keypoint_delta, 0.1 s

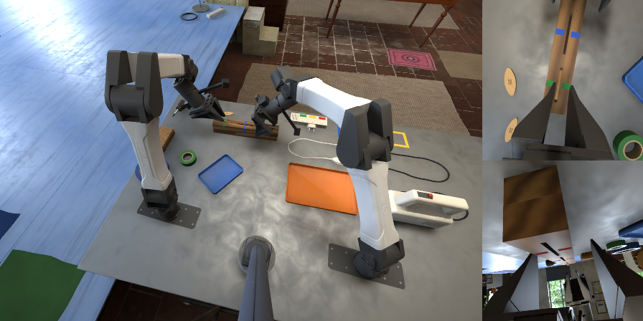R 71 584 534, -67 73 10, -17 -2 -99, 75. L -72 549 561, 48 87 -4, -18 5 -98, 20. Camera 632, 0 84 55, 100 0 0

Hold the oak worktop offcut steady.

R495512502499497502499499502 L502504500500500503500499503
